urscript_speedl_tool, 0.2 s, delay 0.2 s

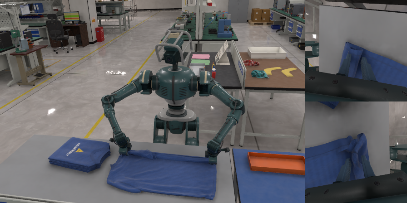R -217 1040 1487, 11 87 49, 16 -50 85, 29. L 334 1042 1360, 10 87 48, -16 49 -85, 27. Base. Camera 1875, -2 41 91, 100 4 0

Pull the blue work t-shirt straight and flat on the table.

speedl(in_tool([0.002, -0.009, -0.031, 0.03, 0.01, 0.00]), a=5) # right
rq_move(185) # right
speedl(in_tool([-0.001, 0.010, -0.026, -0.02, -0.01, 0.00]), a=5) # left
rq_move(185) # left
set_base([0.000, 0.000, 0.00])
